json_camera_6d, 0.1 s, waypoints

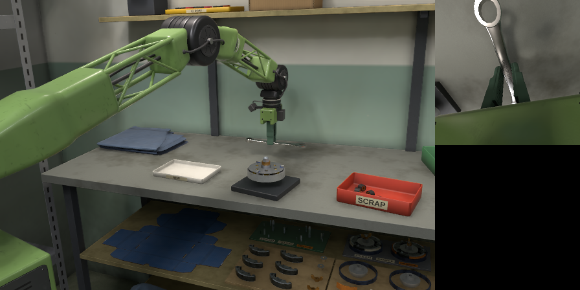R 193 -2 1567, 3 96 29, 41 -28 87, 17. Base. Camera 511, -4 -95 -30
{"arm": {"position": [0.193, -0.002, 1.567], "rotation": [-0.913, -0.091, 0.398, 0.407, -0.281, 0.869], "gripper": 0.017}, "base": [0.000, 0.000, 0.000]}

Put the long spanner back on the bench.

{"arm": {"position": [0.198, 0.028, 1.580], "rotation": [-0.916, -0.082, 0.393, 0.399, -0.287, 0.871], "gripper": 0.000}, "base": [0.000, 0.000, 0.000]}
